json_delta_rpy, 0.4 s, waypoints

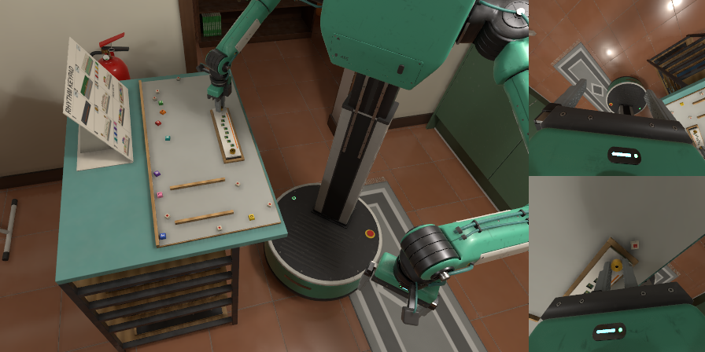R 76 -544 51, 0 0 -100, -100 -9 0, 21. L 630 245 303, 0 1 -100, 0 -100 -1, 110. Base. Camera 1039 115 1063, -57 -26 -78, -48 87 6

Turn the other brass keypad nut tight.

{"right": {"position": {"x": 0.7, "y": 0.2, "z": -0.3}, "rotation": {"roll": 0.1, "pitch": -0.3, "yaw": -52.0}, "grip": 0.10}, "left": {"position": {"x": -0.1, "y": 0.3, "z": 0.0}, "rotation": {"roll": -0.1, "pitch": -0.1, "yaw": 0.0}}, "base": {"forward": 0.0, "left": -0.1, "turn_left": 0.0}}
